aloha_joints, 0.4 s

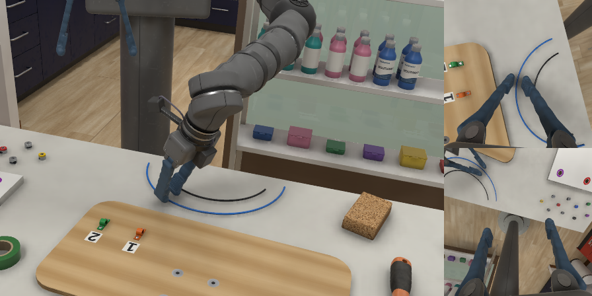R joints 89 37 -76 123 -128 128 -142, 399 -115 243, 0 0 -100, 5 -100 0, 124. L joints 73 12 -86 54 130 -101 113, 584 22 25, -28 -26 -93, -68 73 0, 18. Camera 1412 -57 583, -86 18 -48, 16 98 9
[1.282, 0.203, -1.496, 0.935, 2.263, -1.757, 1.978, 0.14, 1.555, 0.645, -1.318, 2.150, -2.239, 2.227, -2.474, 1.00]

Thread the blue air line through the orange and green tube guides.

[1.266, 0.195, -1.495, 0.914, 2.245, -1.741, 1.958, 0.14, 1.555, 0.645, -1.319, 2.148, -2.239, 2.226, -2.475, 1.00]
